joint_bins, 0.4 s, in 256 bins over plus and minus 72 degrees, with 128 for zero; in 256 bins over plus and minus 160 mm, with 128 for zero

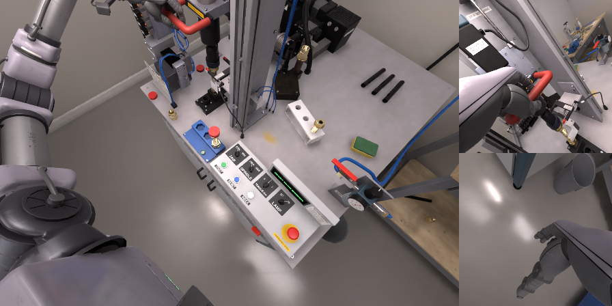R joints -29 11 63 0 -40 0, 10 -412 588, -67 -19 -72, 74 -5 -68, 96, tips 15 -12 123, 26 106 124, 5 106 125, -16 106 122, -40 102 103. L joints 28 73 90 111 -70 -40, 529 505 1265, 31 -25 -92, -67 62 -40, 0, tips 17 -47 122, 22 -64 123, 5 -45 123, -12 -44 62, -27 -37 58. Torso joints 547. Base. Head 40 68. Camera 205 37 1636, 29 24 -93, 64 -77 0

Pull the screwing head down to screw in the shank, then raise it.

128 128 128 128 128 128 255 128 128 128 128 128 128 128 128 128 128 128 128 128 128 128 122 129 128 131 132 124 1 129 124 125 127 130 127 128 129 127 128 126 126 128 128 127 128 128 128 128 128 128
